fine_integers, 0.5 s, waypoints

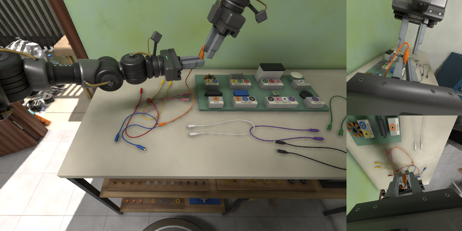R 604 -106 277, -6 34 -94, -99 -16 1, 28. L 601 -83 244, 21 -98 0, -98 -21 0, 11. Base. Camera 128 1 535, 64 0 -77, 0 -100 0
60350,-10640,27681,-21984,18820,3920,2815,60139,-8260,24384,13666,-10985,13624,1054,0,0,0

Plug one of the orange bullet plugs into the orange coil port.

60249,-9448,27030,-22530,18232,4069,15,60108,-8302,24391,13666,-10990,13624,0,-3,0,0
